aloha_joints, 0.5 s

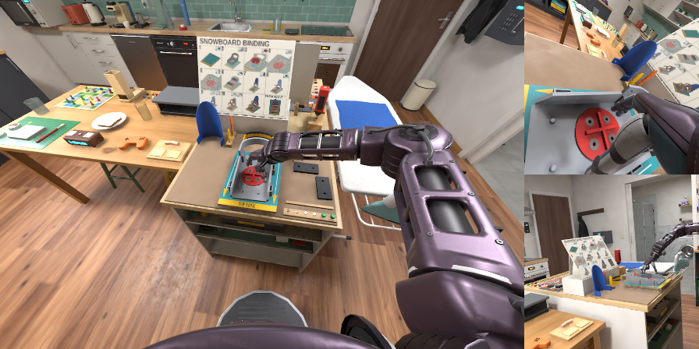R joints 90 25 -110 92 64 -38 48, 545 21 87, -5 6 -100, 81 59 0, 81, tips 13 -10 103, 19 88 104, 5 88 105, -8 34 55, -18 32 50. Torso joints 716. Base. Head 0 50. Camera 128 -1 572, 64 0 -77, 0 -100 0
[1.568, 0.443, -1.928, 1.612, 1.120, -0.661, 0.838, 1.00, 0.013, -0.010, 0.103, 0.019, 0.088, 0.104, 0.005, 0.088, 0.105, -0.008, 0.034, 0.055, -0.018, 0.032, 0.050, 0.716, 0.000, 0.000, 0.000, 0.004, 0.878]

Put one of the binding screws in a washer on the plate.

[1.603, 0.510, -1.938, 1.706, 1.169, -0.658, 0.761, 0.71, 0.013, 0.006, 0.104, 0.020, 0.072, 0.105, 0.005, 0.074, 0.105, -0.009, 0.034, 0.055, -0.017, 0.033, 0.049, 0.716, 0.000, 0.000, 0.000, 0.004, 0.878]
